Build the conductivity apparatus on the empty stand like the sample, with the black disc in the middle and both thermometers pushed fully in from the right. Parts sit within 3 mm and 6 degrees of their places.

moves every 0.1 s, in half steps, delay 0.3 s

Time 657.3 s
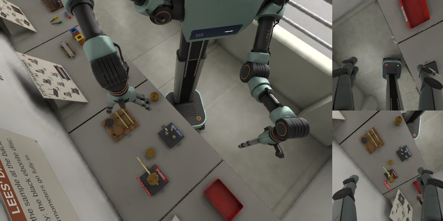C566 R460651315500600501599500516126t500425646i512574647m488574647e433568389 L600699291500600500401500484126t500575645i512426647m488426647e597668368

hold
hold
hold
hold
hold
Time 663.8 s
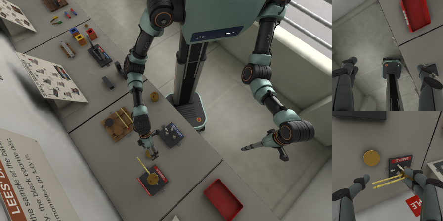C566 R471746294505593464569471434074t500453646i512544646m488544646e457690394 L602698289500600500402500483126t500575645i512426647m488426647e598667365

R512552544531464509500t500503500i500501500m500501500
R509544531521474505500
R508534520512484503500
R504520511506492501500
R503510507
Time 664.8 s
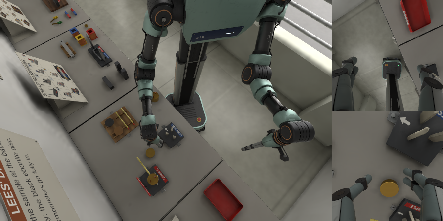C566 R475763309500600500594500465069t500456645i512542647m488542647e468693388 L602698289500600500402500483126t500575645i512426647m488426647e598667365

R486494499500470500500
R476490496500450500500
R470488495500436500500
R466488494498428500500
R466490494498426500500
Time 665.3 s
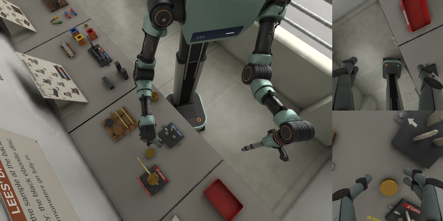C566 R472761309500600500599500484069t500456645i512542647m488542647e466692387 L602698289500600500402500483126t500575645i512426647m488426647e598667365

R466494494500428500500
R466496494500430500500
R474504496500442500500
R480510497498458501500
R492512500498478500500
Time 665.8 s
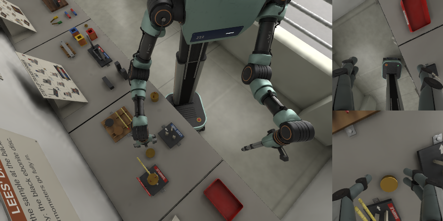C566 R464759307500600500591500541069t500456645i512542647m488542647e460689386 L602698289500600500402500483126t500575645i512426647m488426647e598667365

R498512501500492500500
hold
hold
hold
R500488500498492501500
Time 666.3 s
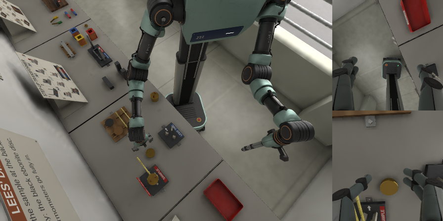C566 R460761306500600500577500564069t500456645i512542647m488542647e459688385 L602698289500600500402500483126t500575645i512426647m488426647e598667365

R497474495493482503500
R493456488488466505500
R492446482484450508500
R489444477481440512500
R490452475482436516500
R489466477483438519500
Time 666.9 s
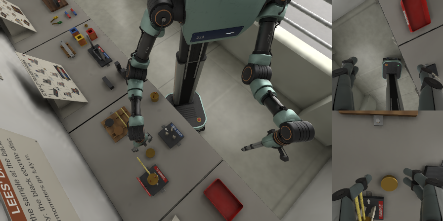C566 R459756305498600496568504573069t500456645i512542647m488542647e456688386 L602698289500600500402500483126t500575645i512426647m488426647e598667365

R491480477484442517500
R493500484489460514500
R496518493494478509500
R500522500497490503500
R500514502
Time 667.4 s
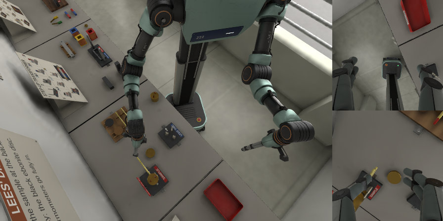C566 R456745297492597478519523595069t500456645i512542647m488542647e451686390 L602698289500600500402500483126t500575645i512426647m488426647e598667365

R501506502
hold
hold
R504498499499514496500
R509494498498530491500
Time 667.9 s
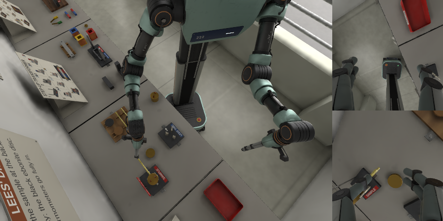C566 R455749296491596474507526596069t500456645i512542647m488542647e452686390 L602698289500600500402500483126t500575645i512426647m488426647e598667365

R513490497499546487500
R515488495500560484500
R516486493500566484500
R515486495500568484500
R515488495500566484500
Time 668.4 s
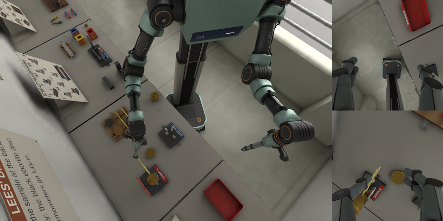C566 R457747295491597476532526591069t500456645i512542647m488542647e453687389 L602698289500600500402500483126t500575645i512426647m488426647e598667365

R516488493500566484500
R515488495499566485500
R515488495499568485500
R515490495501568486500
R516490493501568486500
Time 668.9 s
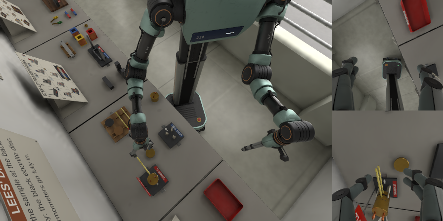C566 R461744293493598480585517550069t500456645i512542647m488542647e457687384 L602698289500600500402500483126t500575645i512426647m488426647e598667365

R516490493501566488500
R515490495501568488500
R515490495501568488500
R515492495501568488500
R516492493500568490500
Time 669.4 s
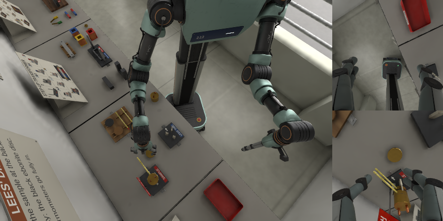C566 R465741291494599484600506497069t500456645i512542647m488542647e460687380 L602699289500600500402500483126t500575645i512426647m488426647e598667365

R515492495502568490500
R516492493502566490500
R515494495502568490500
R515496495502570490500
R515496495502570492500
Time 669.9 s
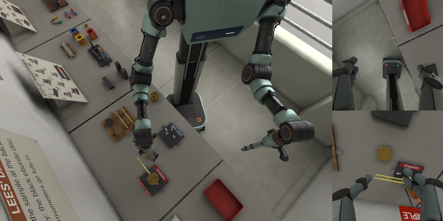C566 R469739289495599489580497440069t500456645i512542647m488542647e464687376 L602698289500600500402500483126t500575645i512426647m488426647e598667365

R516496493502570492500
R516496493501568494500
R515500495503568495500
R515500495503568495500
R515502495503568495500
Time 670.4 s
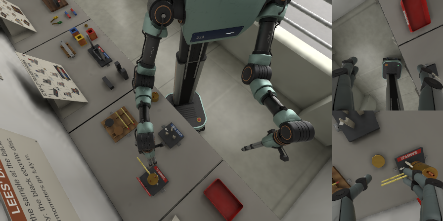C566 R473738287497600493528494404069t500456645i512542647m488542647e468686371 L602698289500600500402500483126t500575645i512426647m488426647e598667365

R515506495503568495500
R515510495503568497500
R516514493503570497500
R516522493503568497500
R515532495505562497500
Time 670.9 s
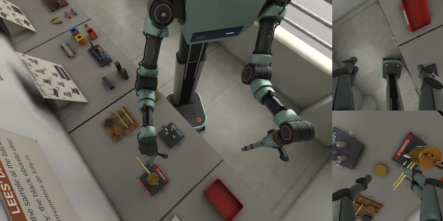C566 R477738285499600497466497406069t500456645i512542647m488542647e472685367 L602698289500600500402500483126t500575645i512426647m488426647e598667365

R511538498502544499500
R504538499500524500500
R501530502500510500500
R501514502
hold
